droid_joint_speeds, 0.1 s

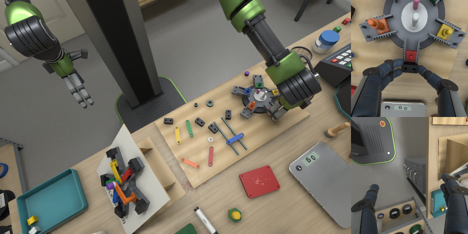R joints 0 -43 129 0 -109 0, 191 -221 164, 29 0 -96, 96 0 29, 126, tips 0 -75 146, 12 74 147, -12 74 147. L joints 6 28 40 -42 -70 -81, 582 343 56, -3 -2 -100, 1 100 -2, 28, tips 0 23 145, 12 -21 147, -12 -22 147. Torso joints 769. Base. Camera 685 -86 697, -40 15 -90, 50 86 -8

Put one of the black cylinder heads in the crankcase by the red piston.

[0.00, 0.00, 0.00, 0.00, 0.00, 0.00, 0.00, 0.000, 0.000, 0.000, 0.000, 0.000, 0.000, 0.000, 0.000, 0.000, 0.00, 0.00, 0.00, 0.00, 0.00, 0.00, 0.75, 0.000, 0.019, 0.002, 0.000, -0.037, 0.002, 0.000, -0.037, 0.001, 0.000, 0.000, 0.000, 0.00]
